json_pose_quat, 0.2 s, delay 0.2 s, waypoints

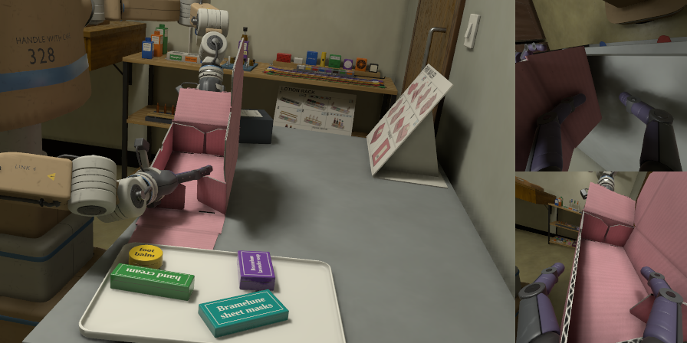R 409 -94 835, 9 99 -11, 97 -6 25, 117, tips 0 -65 146, 0 69 145. L 420 107 856, 13 -55 -83, 5 84 -55, 51, tips 0 36 146, 0 -31 147. Base. Camera 708 -1078 1212, -12 93 -33, 98 17 10
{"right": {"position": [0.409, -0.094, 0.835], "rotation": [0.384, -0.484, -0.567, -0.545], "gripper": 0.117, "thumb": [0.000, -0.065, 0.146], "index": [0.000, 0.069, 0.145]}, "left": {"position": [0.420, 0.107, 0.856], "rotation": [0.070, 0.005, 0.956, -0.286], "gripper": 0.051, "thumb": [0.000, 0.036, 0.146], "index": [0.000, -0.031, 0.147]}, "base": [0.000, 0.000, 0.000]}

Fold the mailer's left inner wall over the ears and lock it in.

{"right": {"position": [0.410, -0.093, 0.833], "rotation": [0.396, -0.487, -0.561, -0.540], "gripper": 0.114, "thumb": [0.000, -0.066, 0.146], "index": [0.000, 0.065, 0.147]}, "left": {"position": [0.422, 0.098, 0.846], "rotation": [0.070, -0.011, 0.987, -0.143], "gripper": 0.063, "index": [0.000, -0.044, 0.148]}}
